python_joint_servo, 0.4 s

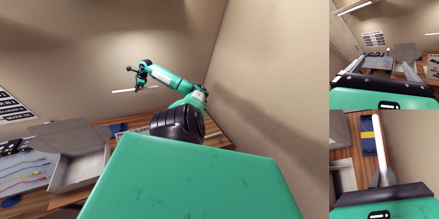R joints -32 62 50 96 -102 80 -42, 426 -716 371, 46 6 -89, 41 -90 15, 20. L joints 38 46 -2 143 -111 74 -4, 483 193 649, 72 -64 -27, -69 -61 -40, 110. Torso joints 907. Base. Head -78 45. Camera 70 -82 851, 15 -69 -71, -98 -21 0
right.servo_j([-0.562, 1.084, 0.875, 1.675, -1.776, 1.400, -0.729])
right.gripper.move(0.020)
left.servo_j([0.665, 0.803, -0.041, 2.488, -1.935, 1.299, -0.062])
left.gripper.move(0.110)
torso.move(0.907)
base.move(0.000, 0.000, 0.000)
head.move(-1.361, 0.784)

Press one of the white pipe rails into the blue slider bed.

right.servo_j([-0.338, 1.213, 0.456, 1.645, -1.804, 1.212, -0.544])
right.gripper.move(0.000)
left.servo_j([0.664, 0.803, -0.040, 2.489, -1.934, 1.299, -0.062])
